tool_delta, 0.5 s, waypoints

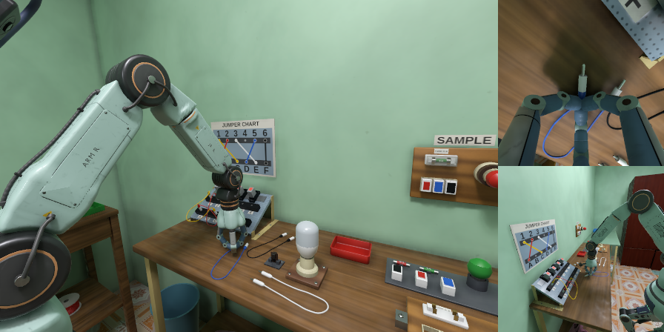R -72 413 689, 1 100 1, 92 -1 -39, 0, tips 0 -7 135, 5 5 134, -6 4 134. Base. Camera 418, -1 19 98, 100 5 0

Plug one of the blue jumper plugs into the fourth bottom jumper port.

R515478459518502536501t500513490i487491487m515492488 B500500500
